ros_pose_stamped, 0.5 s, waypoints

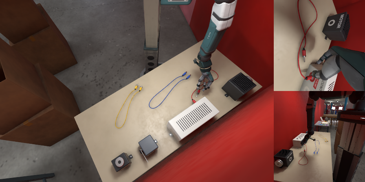R 281 -452 904, -33 -61 -72, 93 -6 -38, 17, tips 15 24 124, 15 69 126, 7 43 74. Base. Camera -5 -950 1844, -15 42 -90, 99 14 -10
pose: {position: {x: 0.2810, y: -0.4519, z: 0.9035}, orientation: {x: 0.631, y: 0.681, z: -0.361, w: 0.091}}
gripper: {position: 0.0167}
thumb: {thumb_x: 0.0148, thumb_y: 0.0245, thumb_z: 0.1245}
index: {index_x: 0.0154, index_y: 0.0693, index_z: 0.1256}
middle: {middle_x: 0.0066, middle_y: 0.0431, middle_z: 0.0736}
base: {forward: 0.0000, left: 0.0000, turn_left: 0.000}

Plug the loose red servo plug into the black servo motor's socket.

pose: {position: {x: 0.2971, y: -0.4222, z: 0.8659}, orientation: {x: 0.796, y: 0.534, z: -0.240, w: 0.151}}
gripper: {position: 0.0164}
thumb: {thumb_x: 0.0149, thumb_y: 0.0250, thumb_z: 0.1245}
index: {index_x: 0.0153, index_y: 0.0692, index_z: 0.1256}
middle: {middle_x: 0.0066, middle_y: 0.0435, middle_z: 0.0728}
base: {forward: 0.0002, left: 0.0000, turn_left: 0.000}
